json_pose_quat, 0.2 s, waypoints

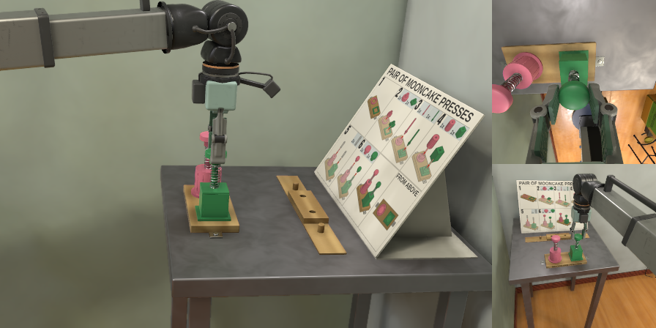R 813 157 140, 0 0 -100, -1 -100 0, 37. Camera 664 -943 512, 17 93 -33, 98 -16 7
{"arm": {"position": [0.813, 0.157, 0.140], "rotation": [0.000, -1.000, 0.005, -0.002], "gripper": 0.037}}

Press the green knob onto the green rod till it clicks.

{"arm": {"position": [0.813, 0.157, 0.122], "rotation": [0.000, -1.000, 0.005, 0.000], "gripper": 0.028}}
